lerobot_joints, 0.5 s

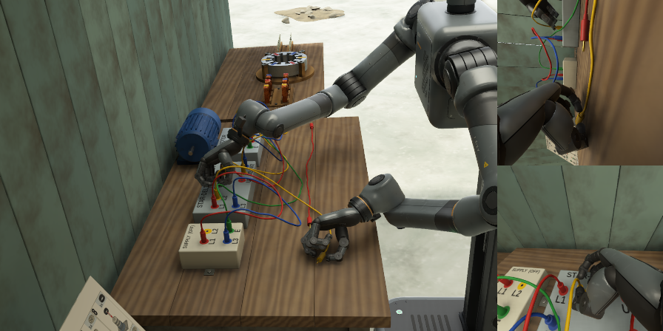R joints 44 12 -47 75 26 -51 81, 669 117 87, -2 65 -76, 98 -13 -14, 4, tips 17 32 108, 25 61 109, 6 44 75, -13 40 67. L joints -12 61 -53 121 -46 -78 60, 393 322 7, 27 72 -64, -96 18 -20, 10, tips 17 -28 108, 26 -65 109, 6 -44 75, -13 -40 67. Torso joints 681. Base. Camera 361 1353 814, 15 -87 -47, -99 -12 -10
{"right_j1.pos": 44.4, "right_j2.pos": 11.6, "right_j3.pos": -46.9, "right_j4.pos": 75.2, "right_j5.pos": 26.1, "right_j6.pos": -51.5, "right_j7.pos": 80.7, "right_grip.pos": 4, "right_thumb_x.pos": 17.2, "right_thumb_y.pos": 31.8, "right_thumb_z.pos": 107.7, "right_index_x.pos": 25.2, "right_index_y.pos": 61.2, "right_index_z.pos": 108.8, "right_middle_x.pos": 5.6, "right_middle_y.pos": 43.6, "right_middle_z.pos": 74.9, "right_ring_x.pos": -13.1, "right_ring_y.pos": 40.3, "right_ring_z.pos": 66.8, "left_j1.pos": -11.6, "left_j2.pos": 60.7, "left_j3.pos": -52.6, "left_j4.pos": 121.3, "left_j5.pos": -46.2, "left_j6.pos": -78.1, "left_j7.pos": 59.7, "left_grip.pos": 10, "left_thumb_x.pos": 17.0, "left_thumb_y.pos": -28.1, "left_thumb_z.pos": 107.7, "left_index_x.pos": 25.6, "left_index_y.pos": -65.3, "left_index_z.pos": 108.6, "left_middle_x.pos": 5.6, "left_middle_y.pos": -43.7, "left_middle_z.pos": 74.9, "left_ring_x.pos": -13.1, "left_ring_y.pos": -40.3, "left_ring_z.pos": 66.7, "t1.pos": 680.9, "forward.pos": 0.0, "left.pos": 0.0, "turn_left.pos": 0.0}

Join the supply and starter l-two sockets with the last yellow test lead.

{"right_j1.pos": 44.5, "right_j2.pos": 11.5, "right_j3.pos": -46.9, "right_j4.pos": 75.0, "right_j5.pos": 26.2, "right_j6.pos": -51.4, "right_j7.pos": 80.7, "right_grip.pos": 5, "right_thumb_x.pos": 17.1, "right_thumb_y.pos": 31.8, "right_thumb_z.pos": 107.7, "right_index_x.pos": 25.3, "right_index_y.pos": 61.1, "right_index_z.pos": 108.8, "right_middle_x.pos": 5.6, "right_middle_y.pos": 43.7, "right_middle_z.pos": 75.1, "right_ring_x.pos": -13.3, "right_ring_y.pos": 40.7, "right_ring_z.pos": 66.8, "left_j1.pos": -11.5, "left_j2.pos": 60.5, "left_j3.pos": -52.6, "left_j4.pos": 120.9, "left_j5.pos": -46.1, "left_j6.pos": -77.9, "left_j7.pos": 59.7, "left_grip.pos": 8, "left_thumb_x.pos": 17.5, "left_thumb_y.pos": -30.8, "left_thumb_z.pos": 107.3, "left_index_x.pos": 25.1, "left_index_y.pos": -62.3, "left_index_z.pos": 108.4, "left_middle_x.pos": 5.6, "left_middle_y.pos": -43.4, "left_middle_z.pos": 74.2, "left_ring_x.pos": -13.2, "left_ring_y.pos": -40.4, "left_ring_z.pos": 66.5, "t1.pos": 680.7, "forward.pos": 0.0, "left.pos": 0.0, "turn_left.pos": 0.0}
